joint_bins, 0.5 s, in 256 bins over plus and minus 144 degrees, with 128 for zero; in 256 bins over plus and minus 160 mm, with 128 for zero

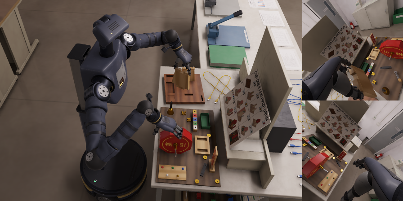R joints 46 69 -16 128 77 -93 30, 442 -302 407, 0 0 -100, 97 26 0, 96, tips 15 -12 123, 21 106 124, 4 106 125, -13 107 122, -28 104 102. L joints 60 51 -33 133 68 -102 42, 439 187 396, 0 1 -100, -94 35 0, 59, tips 16 3 125, 16 -95 126, 6 -45 63, -11 -43 56, -22 -42 51. Torso joints 758. Base. Camera 549 -1156 1535, -15 67 -73, 97 24 2

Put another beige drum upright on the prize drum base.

127 128 128 128 128 129 127 255 128 128 128 128 128 128 128 128 128 128 128 128 128 128 128 128 127 128 128 128 128 128 116 128 128 128 128 128 128 128 128 128 128 128 128 128 128 128 128 126 128 137
